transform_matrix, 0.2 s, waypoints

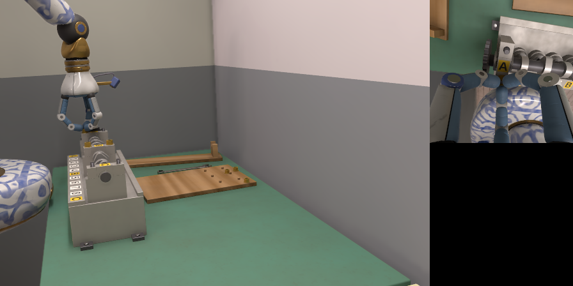R 318 132 152, 0 0 -100, -36 -93 0, 6, tips 0 -11 132, 10 5 133, -10 6 132. Base. Camera 306 -1027 353, 29 93 -22, 95 -30 -4
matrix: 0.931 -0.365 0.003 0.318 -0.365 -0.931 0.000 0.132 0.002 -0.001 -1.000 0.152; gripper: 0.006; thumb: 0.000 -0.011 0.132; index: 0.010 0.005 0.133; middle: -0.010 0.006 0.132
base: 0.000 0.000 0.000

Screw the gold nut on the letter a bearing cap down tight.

matrix: 0.931 -0.366 0.002 0.318 -0.366 -0.931 0.001 0.132 0.002 -0.001 -1.000 0.152; gripper: 0.000; thumb: 0.000 -0.009 0.131; index: 0.007 0.004 0.131; middle: -0.008 0.004 0.131
